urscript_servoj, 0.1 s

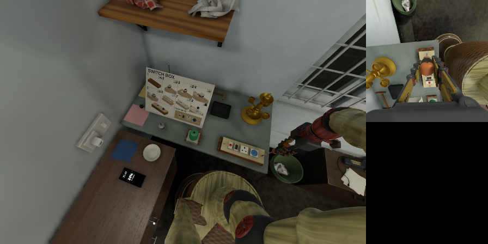R joints 33 -16 28 120 0 48 -115, 332 -196 217, -1 0 -100, -99 13 1, 30. Torso joints 214. Base. Camera 35 206 855, 44 12 -89, 26 -97 0
servoj([0.5737, -0.2830, 0.4859, 2.0977, -0.0067, 0.8429, -2.0141])
rq_move(197)
set_torso([0.214])
set_base([0.000, 0.000, 0.0000])

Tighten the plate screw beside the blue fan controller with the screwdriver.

servoj([0.5788, -0.2819, 0.4885, 2.0974, 0.0012, 0.8339, -2.2339])
rq_move(214)
set_base([0.000, 0.000, 0.0002])
